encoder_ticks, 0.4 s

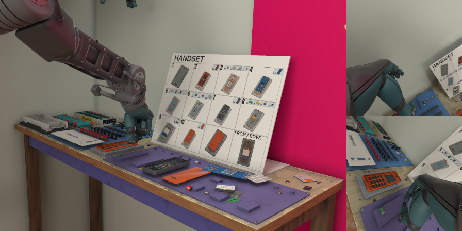R joints -46 32 -7 122 27 -34 -14, 245 -232 36, 0 1 -100, 86 52 1, 1, tips 18 35 106, 19 58 108, 6 45 63, -10 43 56. L joints 102 19 -88 133 68 -101 111, 340 -21 446, 0 0 -100, -100 0 0, 96, tips 15 12 123, 21 -106 124, 4 -106 125, -13 -107 122. Torso joints 560. Base. Camera -343 -997 296, 68 71 -18, 73 -69 2
1530,2414,1967,3432,2354,1661,1889,1,18,35,106,19,58,108,6,45,63,-10,43,56,3206,2270,1044,3567,2820,896,3316,96,15,12,123,21,-106,124,4,-106,125,-13,-107,122,560,0,0,2048

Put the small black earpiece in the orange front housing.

1785,2563,1756,3355,2596,1598,1672,0,19,39,104,19,53,105,7,45,63,-10,43,56,3204,2270,1042,3567,2817,897,3316,96,15,12,123,21,-106,124,4,-106,125,-13,-107,122,561,0,0,2048
